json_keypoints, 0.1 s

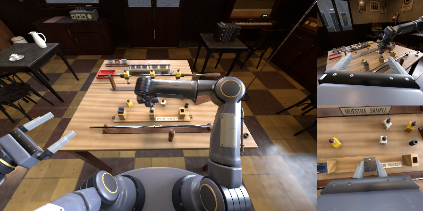R 505 50 152, 40 -6 -91, 2 -100 8, 33. L 248 339 332, 85 -52 -12, -53 -84 -14, 110. Base. Head 0 50. Camera 49 1 674, 64 0 -77, 0 -100 0
{"right": {"points": [456.9, 57.0, 261.9, 504.9, 76.1, 150.3, 505.8, 22.9, 154.4]}, "left": {"points": [146.2, 401.0, 346.6, 213.5, 284.7, 323.0, 282.3, 393.5, 340.8]}, "base": [0.0, 0.0, 0.000], "head": [-0.002, 0.872]}

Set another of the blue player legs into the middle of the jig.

{"right": {"points": [459.0, 58.7, 259.1, 507.1, 72.8, 147.9, 507.8, 29.5, 151.2]}, "left": {"points": [146.3, 400.9, 346.5, 213.7, 284.6, 322.9, 282.5, 393.5, 340.8]}, "base": [0.0, -0.2, 0.000]}
